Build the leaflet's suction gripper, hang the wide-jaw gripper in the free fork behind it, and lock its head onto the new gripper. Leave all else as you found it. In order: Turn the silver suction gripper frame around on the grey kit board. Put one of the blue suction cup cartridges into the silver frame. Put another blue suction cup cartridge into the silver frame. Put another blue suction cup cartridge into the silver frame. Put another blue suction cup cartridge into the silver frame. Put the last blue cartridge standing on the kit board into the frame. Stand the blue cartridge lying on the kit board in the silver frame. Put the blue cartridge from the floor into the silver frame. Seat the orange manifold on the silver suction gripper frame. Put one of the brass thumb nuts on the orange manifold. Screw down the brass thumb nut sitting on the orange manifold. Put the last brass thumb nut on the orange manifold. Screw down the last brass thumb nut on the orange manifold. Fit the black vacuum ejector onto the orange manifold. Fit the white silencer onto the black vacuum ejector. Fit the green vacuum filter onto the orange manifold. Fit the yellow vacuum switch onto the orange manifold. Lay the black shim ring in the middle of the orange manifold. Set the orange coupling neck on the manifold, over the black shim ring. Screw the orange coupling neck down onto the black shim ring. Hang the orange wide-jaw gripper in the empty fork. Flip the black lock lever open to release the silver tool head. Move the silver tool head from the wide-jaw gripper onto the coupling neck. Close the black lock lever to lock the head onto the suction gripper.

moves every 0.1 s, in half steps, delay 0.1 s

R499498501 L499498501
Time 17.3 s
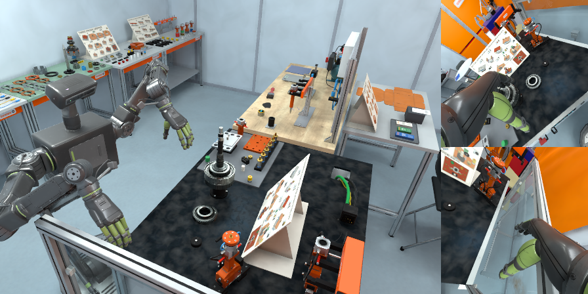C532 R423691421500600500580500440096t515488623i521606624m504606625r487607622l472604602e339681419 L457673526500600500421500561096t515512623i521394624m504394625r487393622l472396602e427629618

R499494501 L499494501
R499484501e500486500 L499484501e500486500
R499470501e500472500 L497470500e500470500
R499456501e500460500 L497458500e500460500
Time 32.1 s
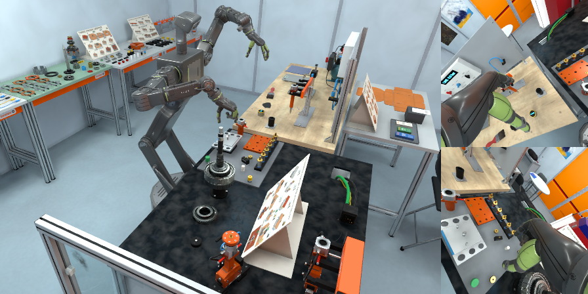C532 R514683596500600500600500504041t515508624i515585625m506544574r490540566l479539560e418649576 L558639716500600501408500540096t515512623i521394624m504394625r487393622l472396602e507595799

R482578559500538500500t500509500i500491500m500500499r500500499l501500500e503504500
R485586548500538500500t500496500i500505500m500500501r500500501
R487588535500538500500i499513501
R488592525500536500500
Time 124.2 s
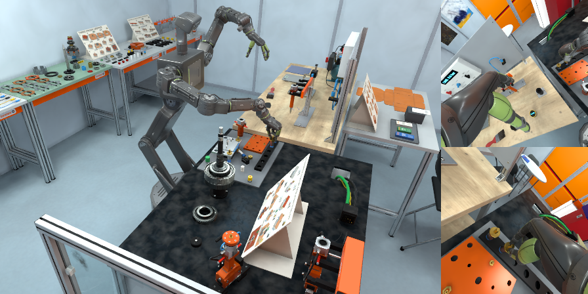C532 R581725630500600500598500481000t515536624i518555625m507544566r490540558l479540553e488664601 L558639717500600501408500540096t515512623i521394624m504394625r487393622l472396602e507595799

R499456499e500476497
R499450499t503514495m500501498r499501499l500501499e500472497
R497448500e500470497
R497456500
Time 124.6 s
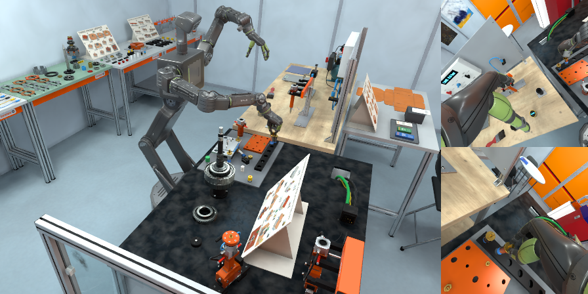C532 R581716630501600500598499481000t515536623i518555625m507544563r490541557l478541551e488660600 L558639717500600500408500540096t515512623i521394624m504394625r487393622l472396602e507595799

R497472500t504514495r500502499
hold
hold
hold
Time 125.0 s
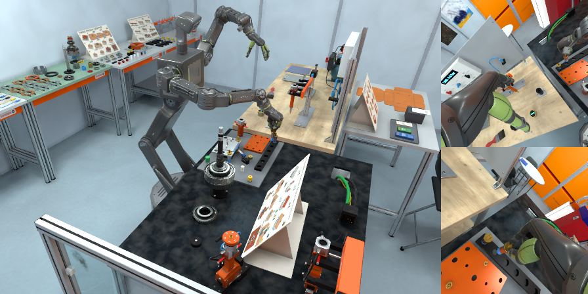C532 R581711630500600500598499481000t516536623i518555625m507545563r490543556l478541551e488657599 L558639717500600500408500540096t515512623i521394624m504394625r487393622l472396602e507595799

R480482500
R459468501
R435464502
R415472504
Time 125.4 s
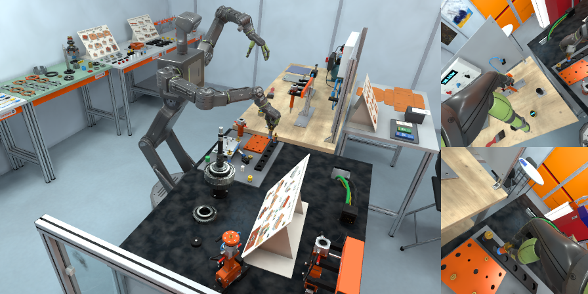C532 R576707630501600500598499481000t516536623i518555625m507545563r490543556l478541551e485655597 L558639717500600500408500540096t515512623i521394624m504394625r487393622l472396602e507595799

R405480503501500501500
R404486504e444490460
R404488504e443488464
R404492504e444492468
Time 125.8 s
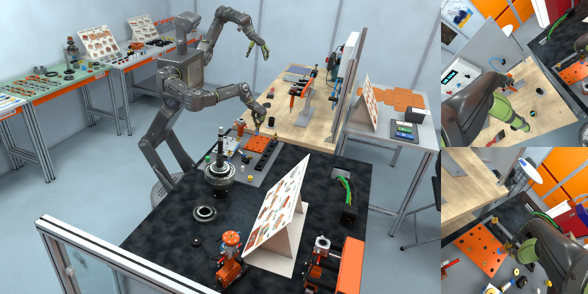C532 R559704631501600500598499481000t516536623i518555625m507545563r490543556l478541551e473653587 L558639717500600500408500540096t515512623i521394624m504394625r487393622l472396602e507595799

R402496506e444498471
R404496504e442500475
R404500504e440502475
R402504506e438504479
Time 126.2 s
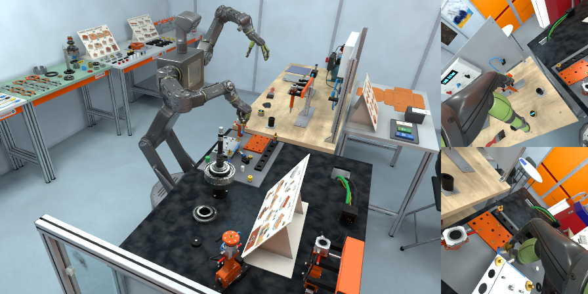C532 R536703632501600500598499481000t516536623i518555625m507545563r490543556l478541551e460652581 L558639717500600500408500540096t515512623i521394624m504394625r487393622l472396602e507595799

R405508506e439504481
R412516504e444506485
R442526503
R472534502
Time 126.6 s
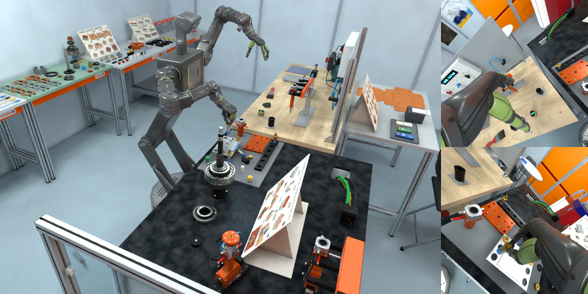C532 R517705633501600500598499481000t516536623i518555625m507545563r490543556l478541551e446653577 L558639717500600501408500540096t515512623i521394624m504394625r487393622l472396602e507595799

R491522503
hold
hold
hold
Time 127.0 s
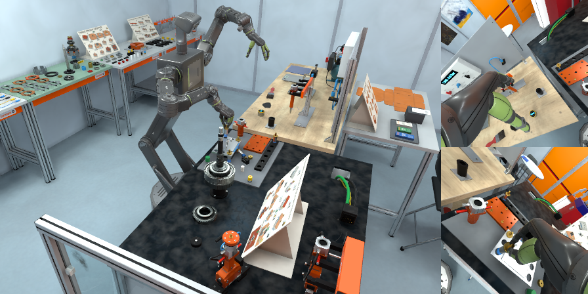C532 R515710633500600500598500481000t516536623i518555625m507545563r490543556l478541551e444655576 L558639716500600501408500540096t515512623i521394624m504394625r487393622l472396602e507595798

Rt504514495
hold
hold
hold
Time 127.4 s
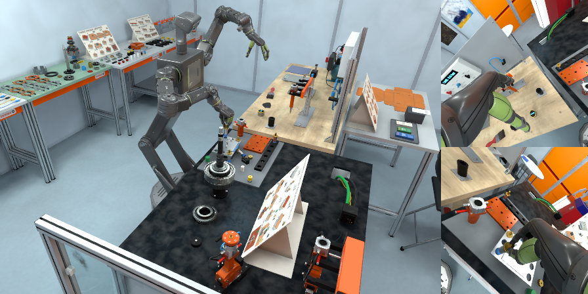C532 R515709634500600500598500481000t517536624i518555625m507545563r490543556l478541551e444655576 L558639717500600501408500540096t515512623i521394624m504394625r487393622l472396602e507595799

hold
R497506500
R499514499
R500516500
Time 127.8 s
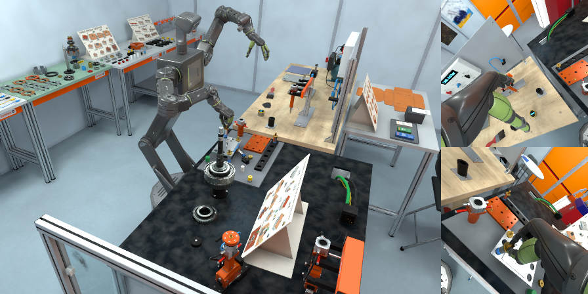C532 R515711633500600500598500481000t517536624i518555625m507545563r490543556l478541551e444656576 L558639717500600501408500540096t515512623i521394624m504394625r487393622l472396602e507595799

R499514501
R499508501
hold
hold
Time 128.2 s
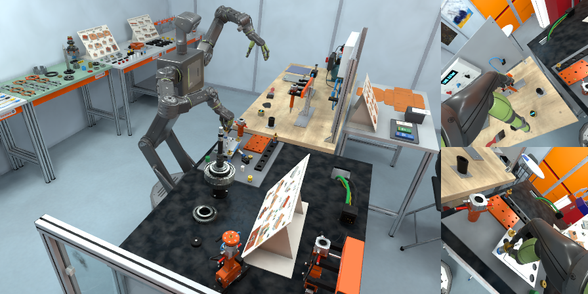C532 R515713633500600500598500481000t517536624i518555625m507545563r490543556l478541551e444657576 L558639717500600501408500540096t515512623i521394624m504394625r487393622l472396602e507595799

hold
R497514500
R496532501
R494542503
R494542503
